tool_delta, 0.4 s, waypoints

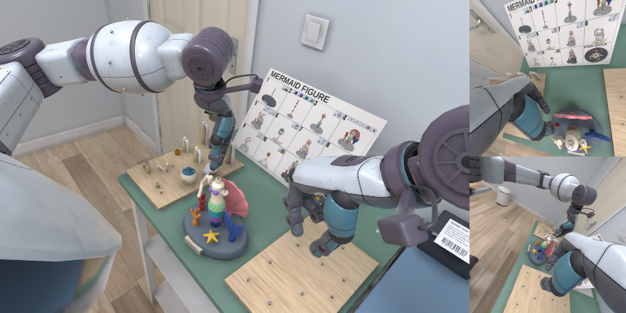R 134 336 267, 0 100 0, -52 0 85, 7, tips 21 39 153, 24 78 155, 9 54 93. L -9 431 551, -9 91 -41, -22 -42 -88, 10, tips 22 -37 153, 23 -79 154, 9 -55 93. Camera 609, 5 60 80, 100 -8 0

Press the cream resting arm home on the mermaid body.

R500500500500500500499t501500500i500500500m500500499 L503532506484499499499t500500500i500500500m500500500
